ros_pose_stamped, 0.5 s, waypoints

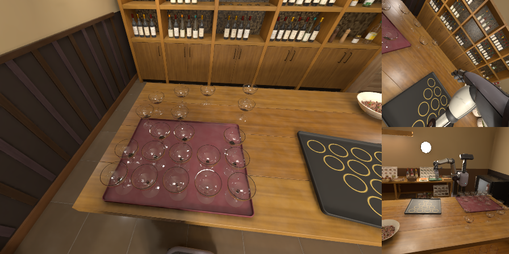R 368 -486 1261, 0 0 -100, 100 0 0, 81, tips 13 -32 89, 18 110 90, 3 111 91, -11 111 88. Base. Camera 129 8 1498, 69 9 -72, 13 -99 0
pose: {position: {x: 0.3683, y: -0.4856, z: 1.2606}, orientation: {x: -0.707, y: -0.707, z: 0.000, w: 0.000}}
gripper: {position: 0.0806}
thumb: {thumb_x: 0.0128, thumb_y: -0.0315, thumb_z: 0.0889}
index: {index_x: 0.0177, index_y: 0.1099, index_z: 0.0896}
middle: {middle_x: 0.0032, middle_y: 0.1108, middle_z: 0.0906}
ring: {ring_x: -0.0107, ring_y: 0.1111, ring_z: 0.0877}
base: {forward: 0.0000, left: 0.0000, turn_left: 0.000}

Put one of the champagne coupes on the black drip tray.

pose: {position: {x: 0.3702, y: -0.4853, z: 1.2606}, orientation: {x: -0.707, y: -0.707, z: 0.000, w: 0.000}}
thumb: {thumb_x: 0.0131, thumb_y: -0.0311, thumb_z: 0.0894}
index: {index_x: 0.0176, index_y: 0.1100, index_z: 0.0890}
middle: {middle_x: 0.0032, middle_y: 0.1108, middle_z: 0.0905}
ring: {ring_x: -0.0106, ring_y: 0.1115, ring_z: 0.0873}
base: {forward: 0.0700, left: 0.0548, turn_left: 0.027}
